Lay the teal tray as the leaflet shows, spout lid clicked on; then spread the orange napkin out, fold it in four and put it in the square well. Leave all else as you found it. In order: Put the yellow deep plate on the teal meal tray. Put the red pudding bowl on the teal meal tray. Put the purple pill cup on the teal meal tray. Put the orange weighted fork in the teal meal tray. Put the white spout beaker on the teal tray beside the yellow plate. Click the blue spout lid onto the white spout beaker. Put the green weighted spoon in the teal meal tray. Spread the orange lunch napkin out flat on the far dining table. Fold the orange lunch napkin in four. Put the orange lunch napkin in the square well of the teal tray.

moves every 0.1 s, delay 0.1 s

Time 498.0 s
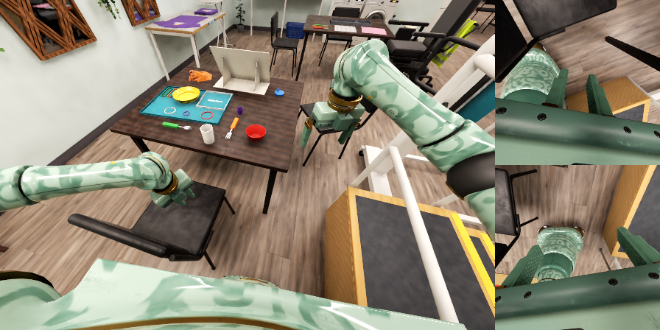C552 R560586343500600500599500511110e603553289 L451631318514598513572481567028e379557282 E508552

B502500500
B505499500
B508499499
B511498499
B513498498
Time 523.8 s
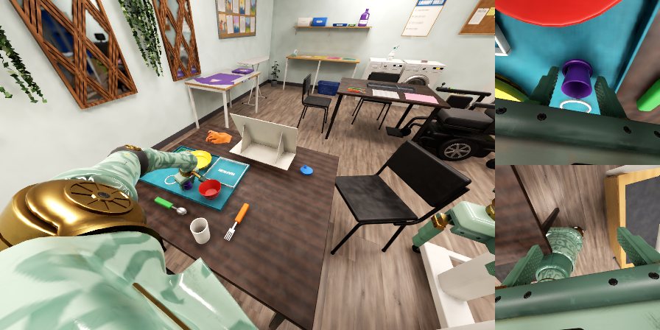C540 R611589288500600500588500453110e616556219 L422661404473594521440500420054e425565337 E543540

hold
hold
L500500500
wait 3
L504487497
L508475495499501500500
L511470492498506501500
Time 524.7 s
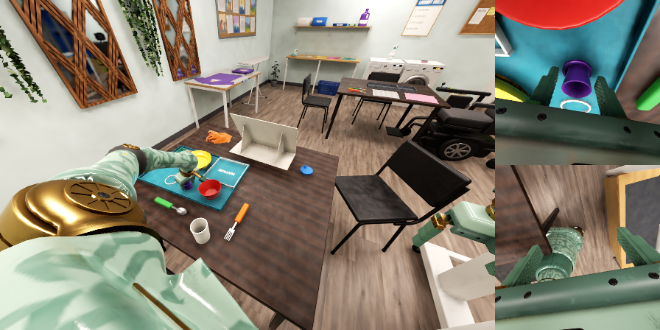C540 R611589288500600500588500453110e616556219 L424657403473594521440500420054e421561336 E543540

L514474490496513502500
L517480490493523503500
L518486491490530504500
L519489491489533505500
L519490490489534505500
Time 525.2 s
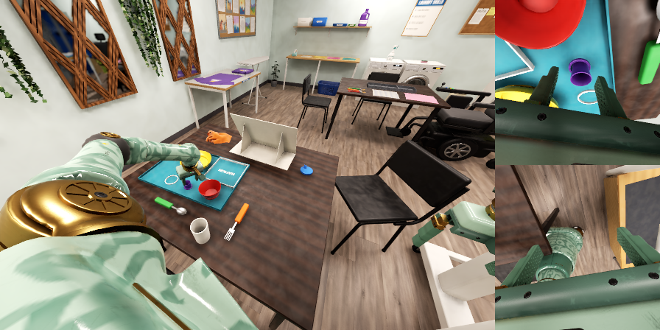C540 R611589288500600500588500453110e616556219 L432647398475595519413487452054e416554335 E543540

L519490489490534504500
L519491489490534504500
L519492490490534504500
L520493490490534504497
L520493490491535503497
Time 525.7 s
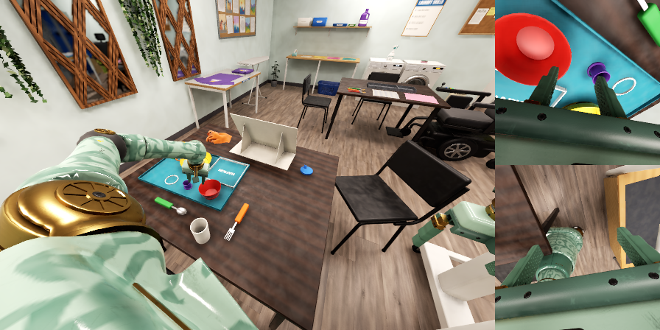C540 R611589288500600500588500453110e616556219 L441643393479596516403477508054e415552335 E543540

L520494489491535503500
L520495489492535503500
L521496489492534503500
L521496489492535503500
L521497489492535502500
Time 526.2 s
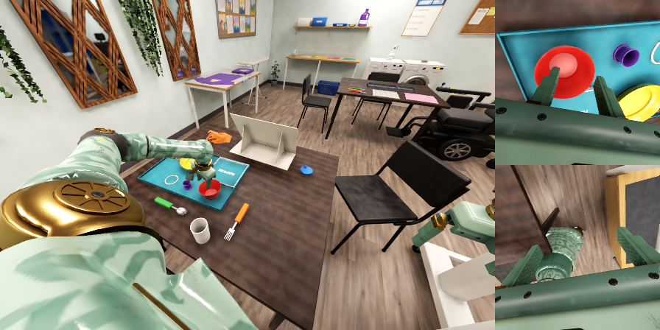C540 R611589288500600500588500453110e616556219 L453640387483598513433479571051e416552336 E543540

L521499489492535502500
L521500489493535502500e507501504
L521499489493535502500
L521499489494536501500
L521500488494535501500
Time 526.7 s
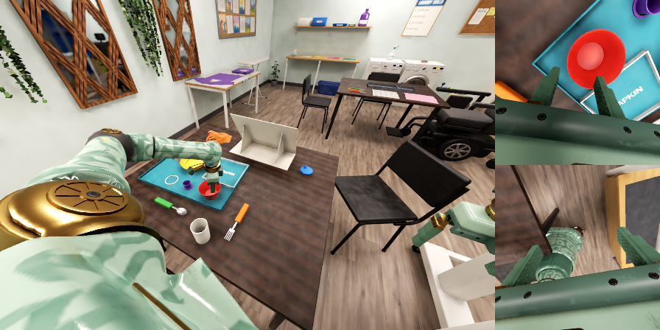C540 R612590288500600500588500453110e616557219 L464640382487599510490489599051e419554337 E543540

L521501488494535501500
L521501489494535501500
L521502489495536501500
L521502489495536501500
L520503489495535500500
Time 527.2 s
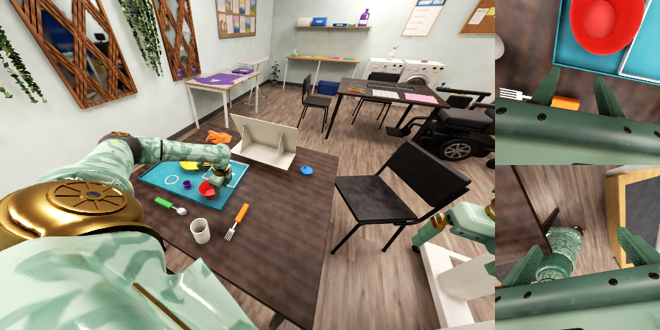C540 R612590288500600500588500453110e616557219 L475641376491599507552499586051e423557339 E543540

L520504489496535500500
L520505489496536500500
L520505489496536500500
L521506489496536499497
L520507489497536499500
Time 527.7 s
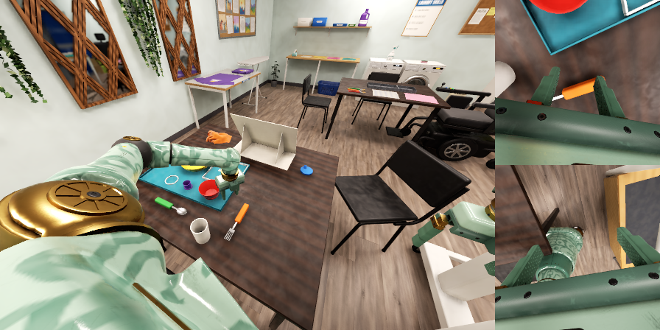C540 R612590288500600500588500453110e616557219 L486644370495600504593504537048e428561340 E543540

L520507490497535499500
L520507490498536498500e512506503
L520507490498535498500
L520507489498535498500
L518507490498532499500
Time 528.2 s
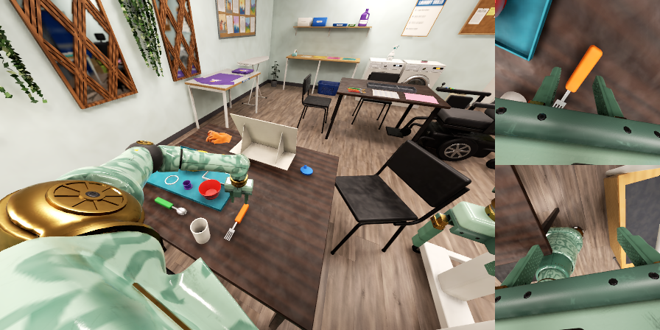C540 R612590288500600500588500453110e616557219 L496648365499600501596501474048e434565341 E543540

L511504494499520499500
L503501498500508499500
L500500499
hold
L499501499
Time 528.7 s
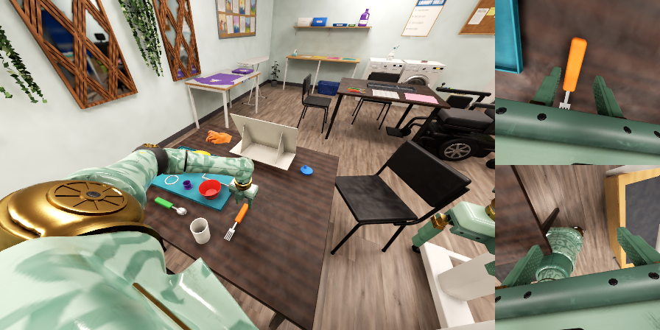C540 R612589288500600500588500453110e616557219 L499649363500600500590500456048e436566341 E543540

L496510497
L493520495
L493524495500501500500
L496524497
L498523499500500500500
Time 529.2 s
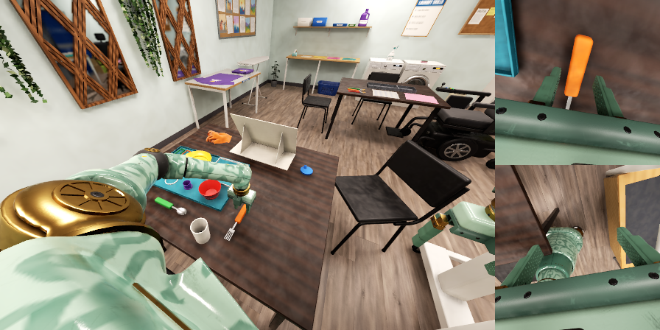C540 R612589288500600500588500453110e616557219 L497657362500600500590500456048e436569340 E543540

L499521499
L500512500
hold
hold
hold
hold
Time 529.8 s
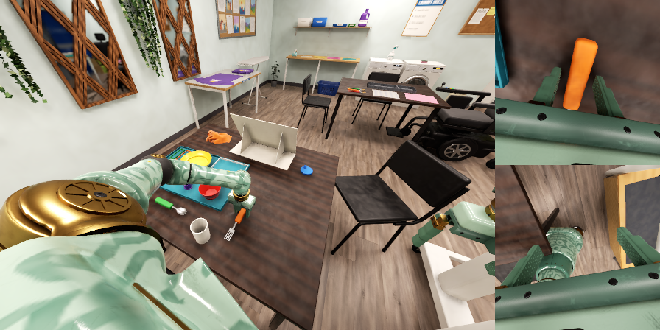C540 R612589288500600500588500453110e616557219 L497664362500600500590500456048e438573338 E543540

L499500500500500500460
L499500500500500500460
L500499499500500500460
L500499499500500500490
L500499500500500500490
L500500500500500500490
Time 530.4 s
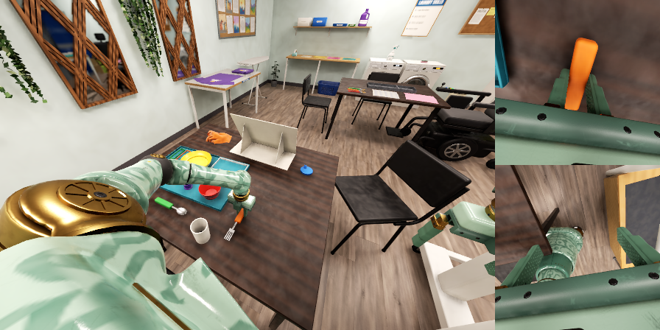C540 R612590288500600500588500453110e616557219 L497664362500600500590500456025e438573338 E543540

hold
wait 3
E493500
E472500
E440500
E405500
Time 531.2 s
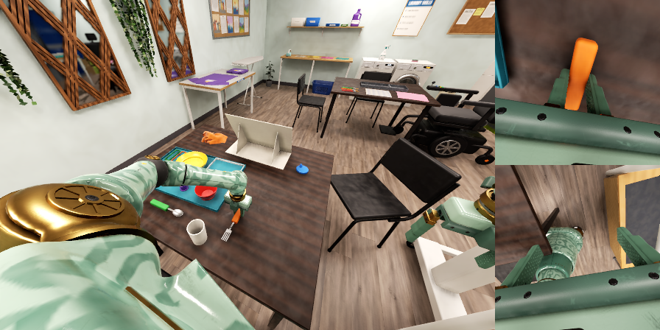C540 R606590298500600500592500461110e617557229 L485664361500600500593500464025e429573332 E538540

E376500
E358500
E354500
E363500
E385500
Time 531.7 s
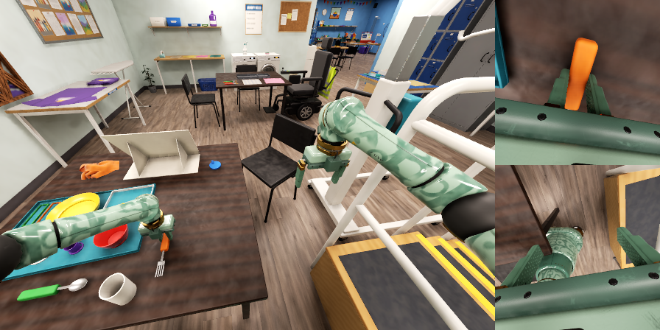C540 R539590348500600500596500529110e591557303 L406664319500600500595500532025e381573262 E498540

E419500
hold
hold
hold
hold
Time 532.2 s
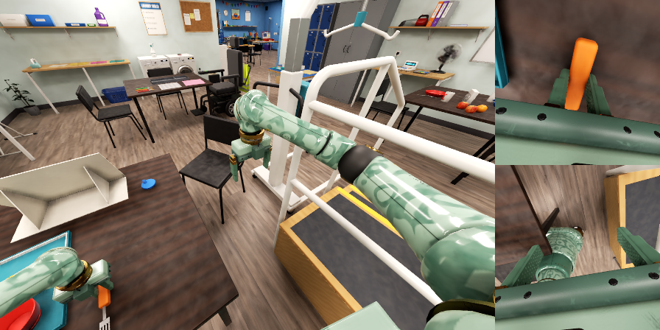C540 R505590354500600500584500554110e568557324 L385664289500600500582500557025e377573227 E482540

hold
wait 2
L500487499
L501474499
L503462498500499500500
L506457497500497500500
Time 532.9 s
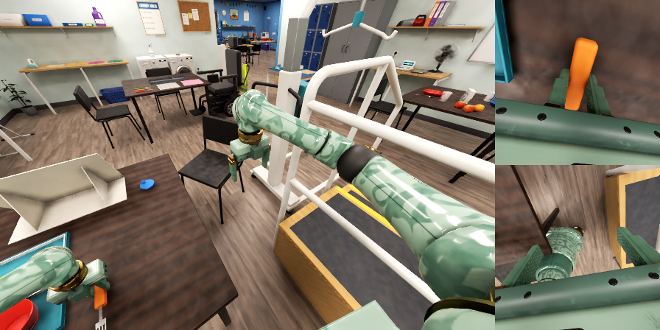C540 R505590354500600500584500554110e568557324 L385657288500600500582500557025e375569224 E482540

L509451495500495500500
L511449494500494500500
L512448493499494500500
L512447493499495499500
L512447493499495499500
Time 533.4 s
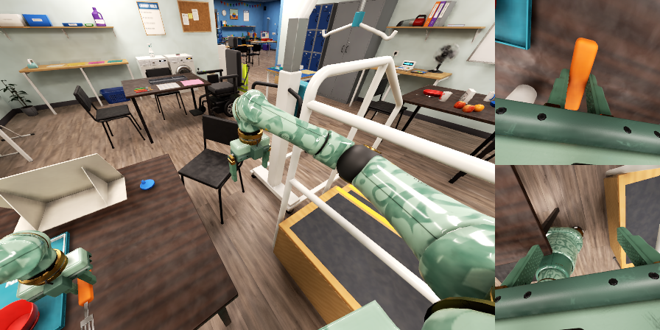C540 R505590354500600500584500554110e568557324 L390632286499600501576500565025e370557218 E482540

L512446493500494500500
L512447493500494500500
L512447493499494499500
L513446493499494499500
L512449494499494500500
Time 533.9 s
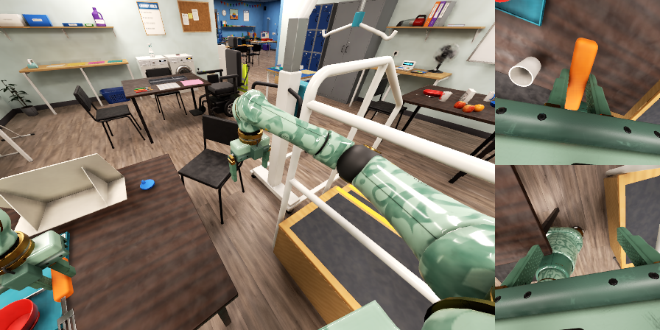C540 R505590354500600500584500554110e568557324 L396605282500600500569500572025e367547216 E482540

L510456494500495500500
L508465495500496500500
L505480497
hold
hold
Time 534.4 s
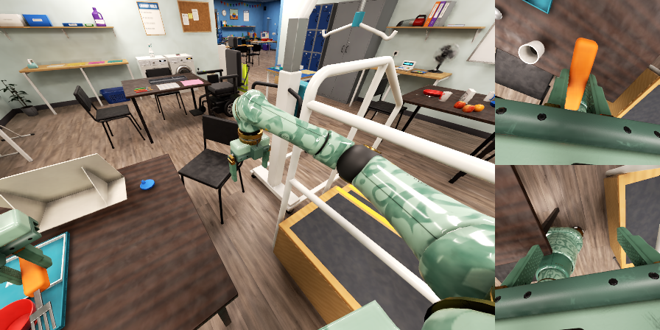C540 R505589354500600500584500554110e568557325 L400588280499600500564500577025e367542216 E482540

hold
B500499501
B496496508
B489489522
B481480538
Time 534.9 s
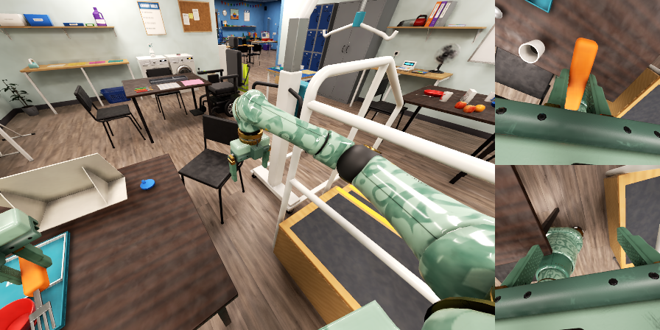C540 R505590354500600500584500554110e568557324 L400588280500600500564500577025e367542216 E482540

B475472553
B470466563
L502498499500500500500 B467463568
B466461570
L501499500 B468463568
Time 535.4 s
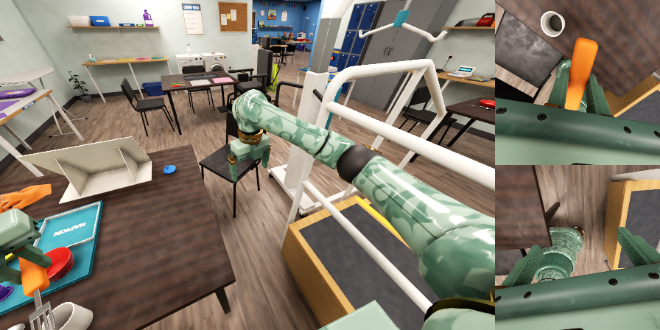C540 R505590354500600500584500554110e568557324 L400588280500600500564500577025e367542216 E482540

B471467563
B475472553
B481479539
B489488523
B494496509
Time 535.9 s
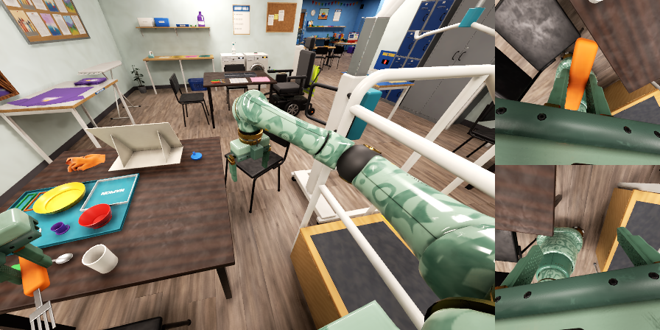C540 R505589354500600500584500554110e567557325 L400588281500600500564500577025e367542216 E482540

B493502500
B485506496
B474509496
B463511495
B455514494
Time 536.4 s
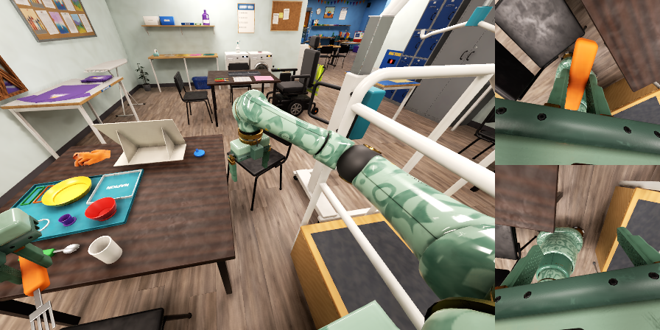C540 R505590354500600500584500554110e568556321 L400588280500600500564500577025e367542214 E482540

B449516492
B443518492
B438520491
B436521491
B435521491
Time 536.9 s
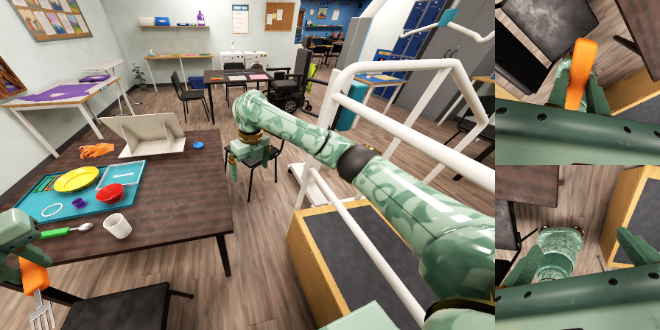C540 R505590354500600500584500554110e568557321 L400588280500600500564500577025e367542213 E482540

B435521491
B437520491
B441519492
B445518492
B452516493
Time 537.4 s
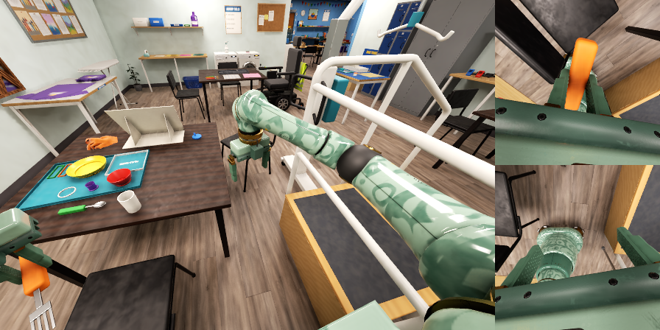C540 R505589354500600500584500554110e568557322 L400588280500600500564500577025e367542214 E482540

B460512494
B469509496
B478507497
B488504498
B496502499
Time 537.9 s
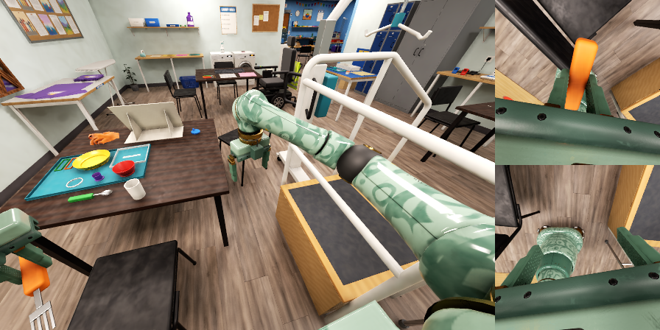C540 R505589354500600501584500554110e567557325 L400588281500600500564500577025e367542217 E482540

B500503499
B500505499
B498508497
B497511496
B497514495
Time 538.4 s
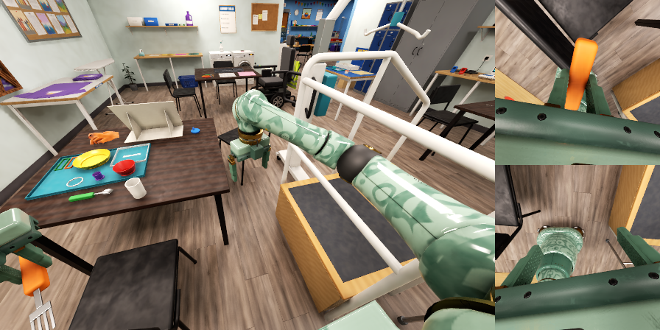C540 R505590354500600500584500554110e568557324 L400588280500600500564500577025e367542216 E482540

B497516494
B496519493
B495522492
B495525492
B494527491
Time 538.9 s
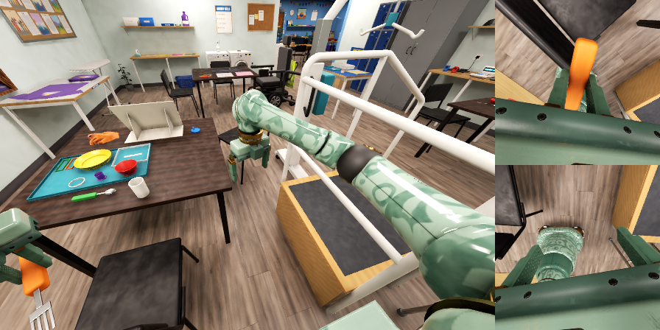C540 R505590354500600500584500554110e567557324 L400588280500600500564500577025e366542216 E482540

B494530490
B493532488
B493534488
B492536487
B492539487
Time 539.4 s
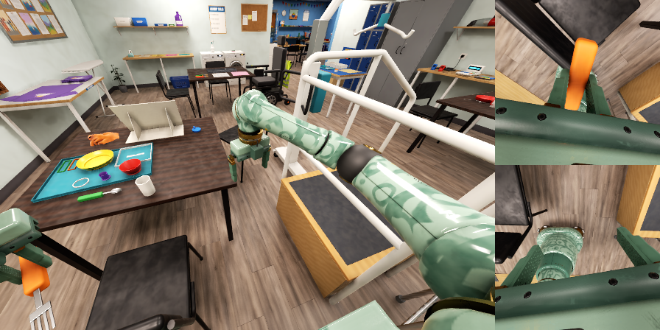C540 R505590354500600500584500554110e566557323 L400588280500600500564500577025e365542216 E482540

B492541486
B492543485
B491545484
B490545484
B490547483
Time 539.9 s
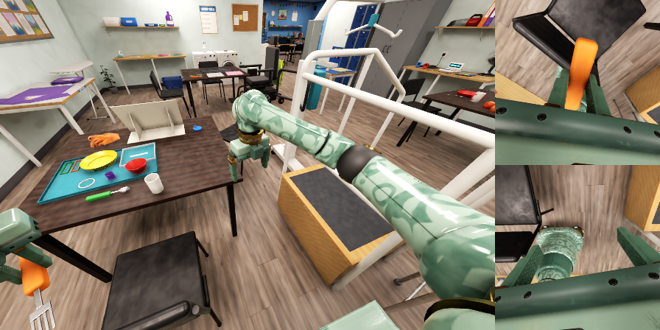C540 R505590354500600500584500554110e566557323 L400588280500600500564500577025e365542216 E482540

B490550483
B490551482
B490552482
B490553481
B489555481
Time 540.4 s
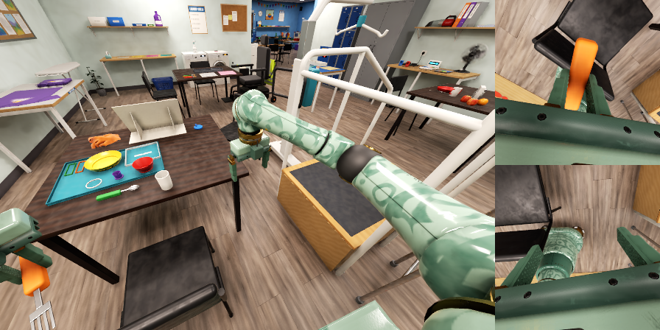C540 R505589354500600500584500554110e568557324 L400588280500600500564500577025e367542217 E482540

B489555481
B489555481
B489556480
B489556480
B488557480
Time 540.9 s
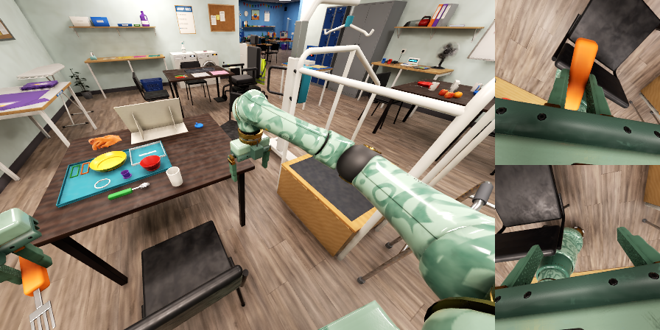C540 R505590354500600500584500554110e566557322 L400588280500600500564500577025e364542216 E482540

B488557480
B489557480
B489557480
B489557480
B489556480
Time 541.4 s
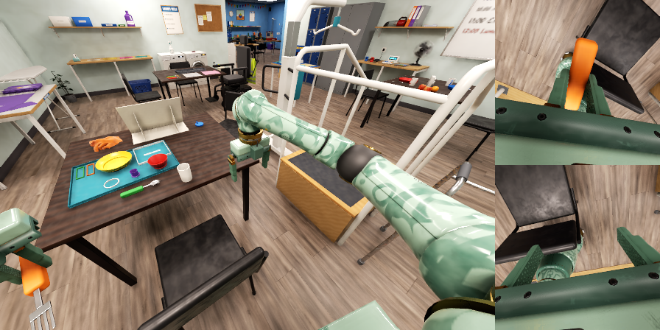C540 R505590354500600500584500554110e566557322 L400588280500600500564500577025e364542216 E482540

B489555481
B489555481
B489554481
B489552482
B489551482
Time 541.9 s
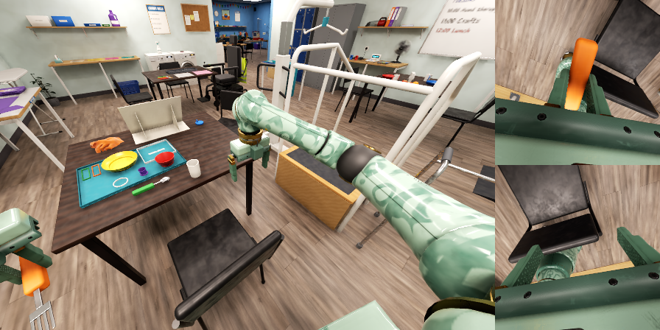C540 R505589354500600500584500554110e566557323 L400588280500600500564500577025e365542216 E482540

B490550482
B490550483
B491547484
B491546484
B491543484
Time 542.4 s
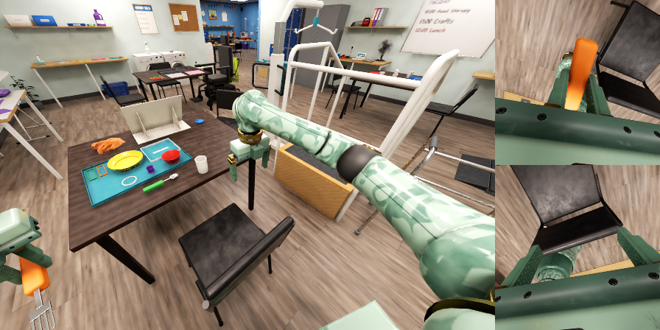C540 R505589354500600500584500554110e566557323 L400588281500600500564500577025e365542216 E482540

B491542485
B492540486
B492538487
B493536488
B493534488
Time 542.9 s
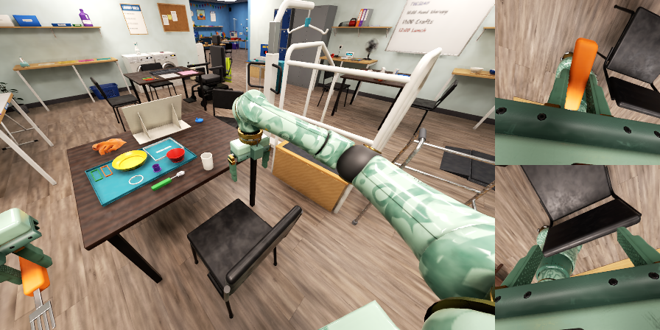C540 R505590354500600500584500554110e567557323 L400588280500600500564500577025e366542216 E482540

B494531489
B494529490
B494526491
B495524491
B496521492
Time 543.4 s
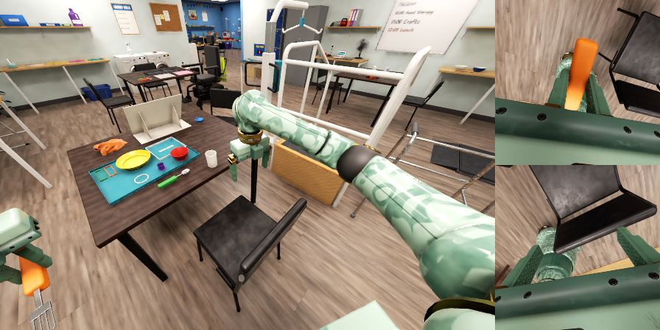C540 R505590354500600500584500554110e567557324 L400588280500600500564500577025e366542217 E482540

B496519494
B496516495
B497513496
B498510496
B499507497
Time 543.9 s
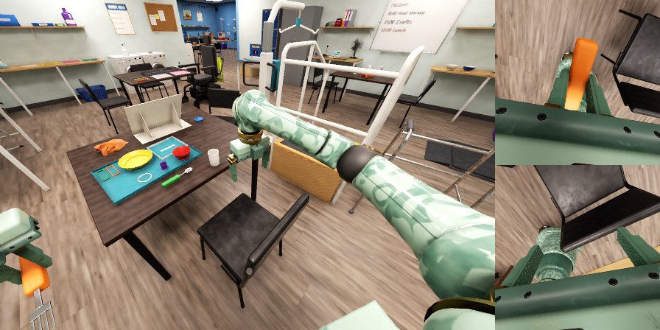C540 R505589354500600500584500554110e568557324 L400588281500600500564500577025e367542217 E482540

B499504498
hold
hold
hold
hold
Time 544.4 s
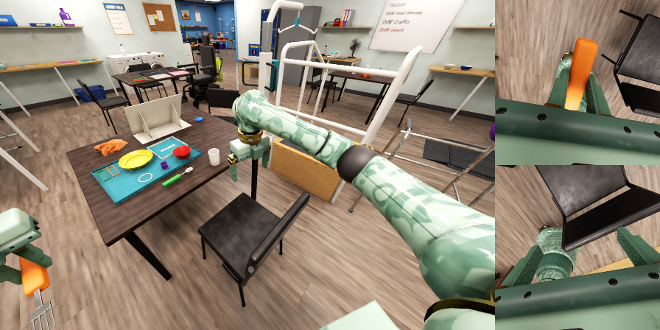C540 R505589354500600500584500554110e568557325 L400588280500600500564500577025e367542217 E482540

hold
hold
hold
B501501500
B503503500
B505505500
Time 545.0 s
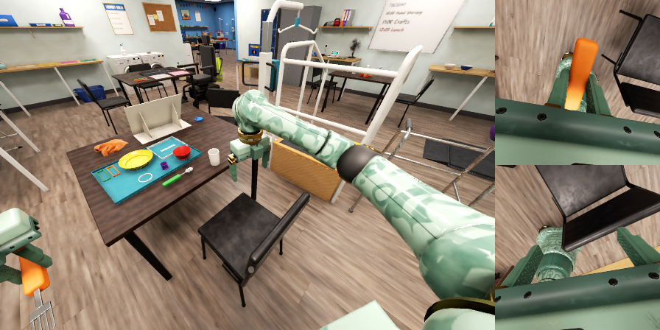C540 R505589354500600500584500554110e567557325 L400588280500600500564500577025e367542217 E482540

B507507500
B509510499
B511512499
B513513500
B515515500
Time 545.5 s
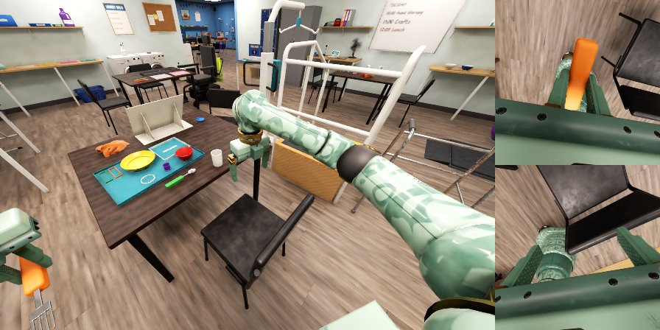C540 R505589354500600500584500554110e568557325 L400588280500600500564500577025e367542217 E482540

B516517499
B518519499
B519521499
B521522499
B522524499
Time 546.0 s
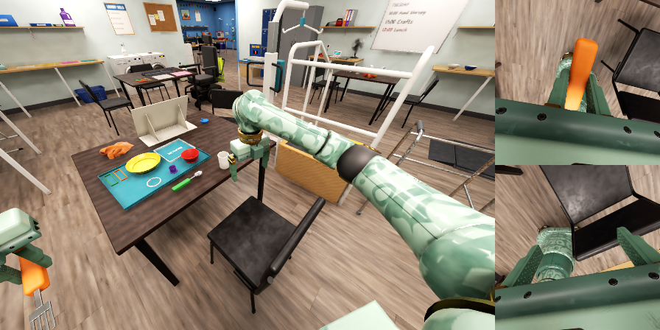C540 R505589354500600500584500554110e568557325 L400588280500600500564500577025e367542217 E482540

B524525500
B525526499
B527527499
B527528499
B528530499
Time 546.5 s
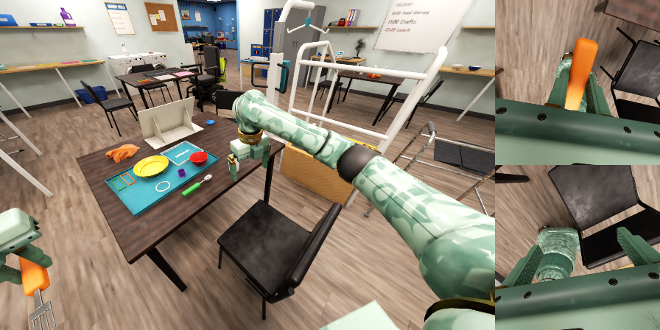C540 R505590354500600500584500554110e569557323 L400588280500600500564500577025e369542216 E482540

B529531499
B530531499
B530531499
B530532499
B530532499
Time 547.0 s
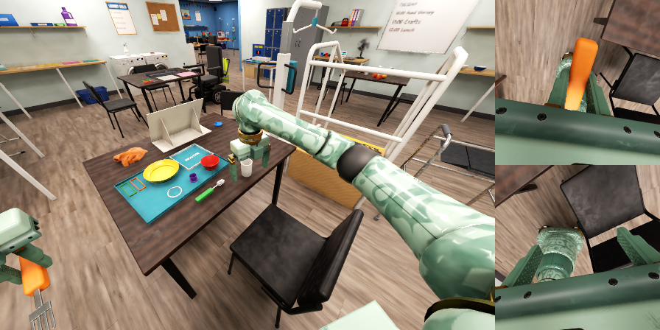C540 R505590354500600500584500554110e567557324 L400588280500600500564500577025e367542217 E482540

B531532499
B531532499
B530532499
B530532498
B530531498
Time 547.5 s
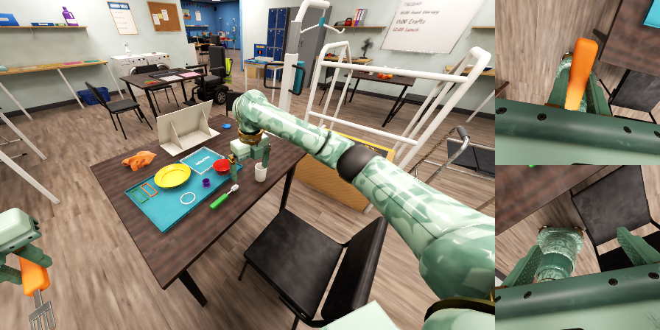C540 R505590354500600500584500554110e568557324 L400588280500600500564500577025e367542217 E482540

B529531499
B528530499
B528529499
B527528499
B526527499
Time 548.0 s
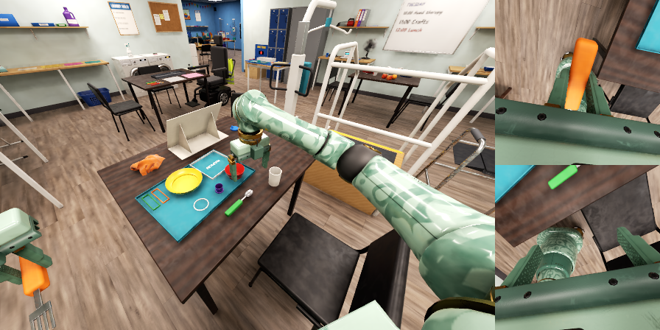C540 R505589354500600500584500554110e568557324 L400588280500600500564500577025e367542217 E482540

B524526499
B523524499
B522523499
B521521499
B518519500
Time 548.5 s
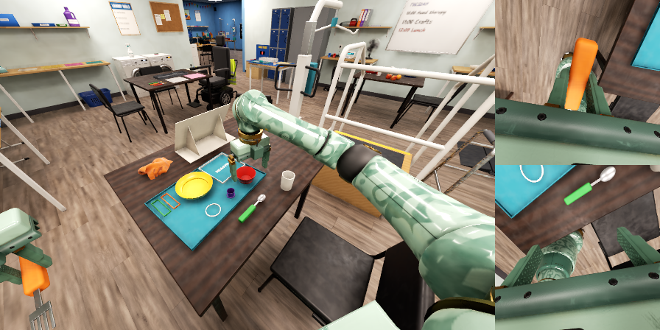C540 R505590354500600500584500554110e568557324 L400588280500600500564500577025e367542217 E482540

B517518500
B515516500
B514514499
B511512499
B510510499
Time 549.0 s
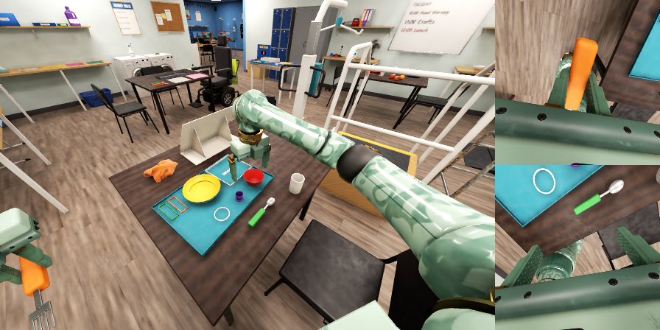C540 R505590354500600500584500554110e568557324 L400588280500600500564500577025e367542216 E482540

B508508500
B506506500
B503504500
hold
hold
